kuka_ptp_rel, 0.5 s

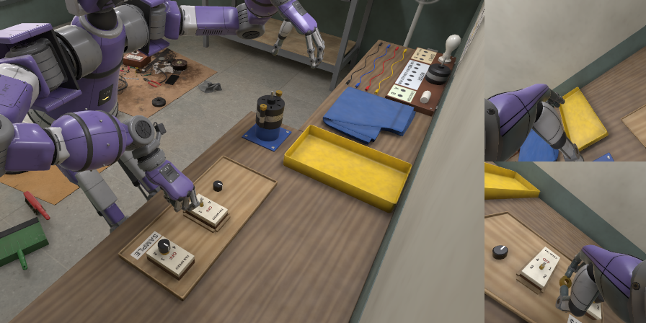R joints 133 54 -125 136 -142 68 -83, 442 -158 72, 0 -1 -100, 100 1 0, 9, tips 18 29 107, 18 62 109, 6 45 64, -10 42 56. L joints 107 50 -35 108 64 -110 39, 525 251 339, 0 0 -100, -100 0 0, 96, tips 15 12 123, 21 -106 124, 4 -106 125, -13 -107 122. Torso joints 388. Base. Camera 840 -590 761, -35 65 -67, 86 51 5

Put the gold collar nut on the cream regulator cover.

R: PTP_REL {A1 -1.13, A2 -3.87, A3 1.20, A4 -9.63, A5 7.90, A6 -21.16, A7 -28.52}
R: GRIP(0.0)
L: PTP_REL {A1 0.07, A2 -0.03, A3 0.01, A4 0.07, A5 0.02, A6 -0.09, A7 0.07}
